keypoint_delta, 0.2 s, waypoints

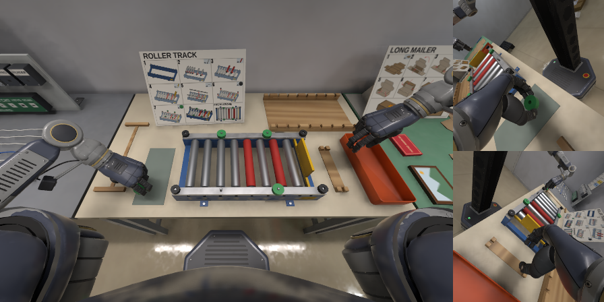R 431 408 292, 0 100 0, -98 0 -18, 40, tips 14 19 124, 23 74 125, 6 74 126, -10 40 66, -21 39 60. L -288 500 189, 0 100 0, -94 0 33, 28, tips 15 -24 124, 24 -67 125, 6 -67 125, -9 -40 62, -21 -39 56. Base. Head 0 56. Camera 562, 0 83 56, 100 0 0

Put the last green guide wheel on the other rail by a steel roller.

R500500500505501501496501499t500500500i500500500m500500500r500501499l500500500 L525457499514501493487501506t501486497i499508498m500508497r500500497l500500498 B500500500 E500500
